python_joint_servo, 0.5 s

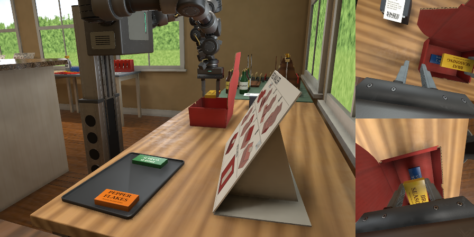R joints 92 2 -112 93 -68 1 93, 479 -28 934, 0 0 -100, -100 3 0, 51. L joints 105 26 -118 135 -70 -24 15, 448 199 1009, 34 -1 -94, -3 -100 0, 30. Torso joints 816. Base. Camera 686 -1198 1146, -29 92 -26, 96 29 -3
right.servo_j([1.611, 0.034, -1.949, 1.629, -1.190, 0.018, 1.618])
right.gripper.move(0.051)
left.servo_j([1.841, 0.457, -2.060, 2.363, -1.227, -0.418, 0.254])
left.gripper.move(0.030)
torso.move(0.816)
base.move(0.000, 0.000, 0.000)

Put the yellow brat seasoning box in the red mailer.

right.servo_j([1.479, 0.011, -2.016, 1.510, -1.118, -0.067, 1.533])
right.gripper.move(0.040)
left.servo_j([1.841, 0.458, -2.060, 2.366, -1.227, -0.420, 0.256])
